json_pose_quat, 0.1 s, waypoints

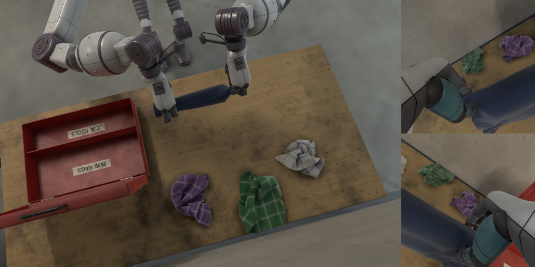R 843 -101 1011, 0 0 -100, 100 -5 0, 37, tips 20 23 153, 30 81 155, 6 81 155. L 850 147 1025, 1 0 -100, -100 -4 -1, 0, tips 23 -45 154, 31 -65 155, 8 -63 155. Base. Camera 1278 -81 2020, -29 6 -96, 30 95 -4
{"right": {"position": [0.843, -0.101, 1.011], "rotation": [0.001, 0.723, 0.690, -0.003], "gripper": 0.037, "thumb": [0.020, 0.023, 0.153], "index": [0.030, 0.081, 0.155], "middle": [0.006, 0.081, 0.155]}, "left": {"position": [0.850, 0.147, 1.025], "rotation": [0.004, -0.722, 0.691, -0.004], "gripper": 0.000, "thumb": [0.023, -0.045, 0.154], "index": [0.031, -0.065, 0.155], "middle": [0.008, -0.063, 0.155]}, "base": [0.000, 0.000, 0.000]}

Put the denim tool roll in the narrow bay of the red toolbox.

{"right": {"position": [0.843, -0.101, 1.012], "rotation": [0.001, 0.728, 0.685, -0.003], "gripper": 0.022, "thumb": [0.024, 0.060, 0.144], "index": [0.029, 0.058, 0.147], "middle": [0.007, 0.066, 0.149]}, "left": {"position": [0.849, 0.147, 1.026], "rotation": [0.004, -0.721, 0.693, -0.004], "thumb": [0.026, -0.080, 0.139], "index": [0.029, -0.044, 0.145], "middle": [0.007, -0.050, 0.148]}, "base": [0.000, -0.007, 0.000]}
